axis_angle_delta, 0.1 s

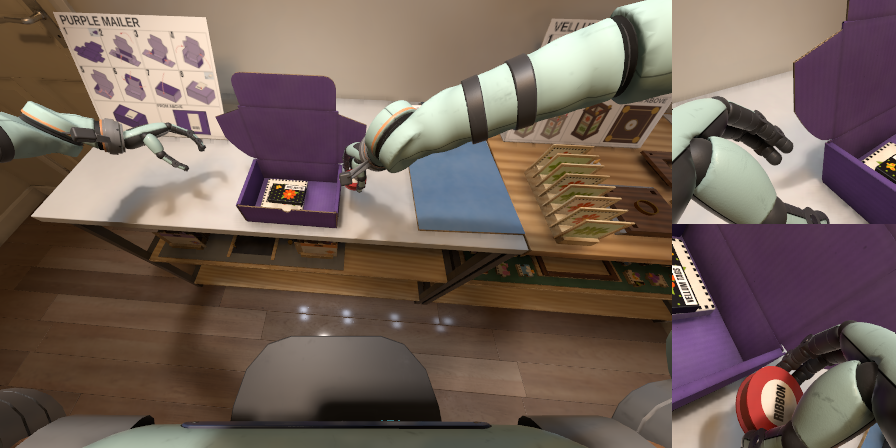R 508 -40 915, 0 0 -100, 94 34 0, 46, tips 12 11 105, 18 70 105, 3 70 105. L 557 328 935, -19 -68 -71, -93 35 -9, 50, tips 12 -8 105, 18 -70 105, 4 -70 105. Base. Head 0 49. Camera 167 1 1295, 51 0 -86, 0 -100 0

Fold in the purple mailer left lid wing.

right position: 0.1 5.2 -0.4; rotation: -0.04 0.03 -1.00 2.2; gripper: 3.2; thumb: 0.1 2.0 -0.3; index: -0.1 -1.3 -0.1; middle: 0.0 -0.8 -0.1
left position: 1.6 0.0 0.0; rotation: -0.75 0.58 0.33 7.5; gripper: 4.9; thumb: 0.0 -0.1 0.0; index: 0.0 0.0 0.0; middle: 0.0 0.0 0.0
